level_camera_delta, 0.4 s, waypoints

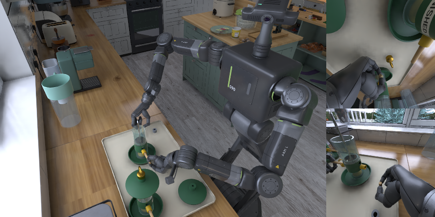R -131 807 852, 20 82 -54, -94 0 -35, 2, tips 18 34 106, 18 58 108, 6 44 74, -10 41 66, -21 39 60. L -92 795 639, -87 11 48, -16 -98 -7, 1, tips 18 -34 107, 19 -55 108, 7 -44 64, -10 -42 57, -21 -41 52. Base. Camera 860, -2 62 78, 100 3 0

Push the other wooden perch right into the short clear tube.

R500500500500501500498t500503499i500497499m500500499r500500498l500500498 L495500510500501500499t500497499i501504498m500500500r500500500l501501501 B500501500
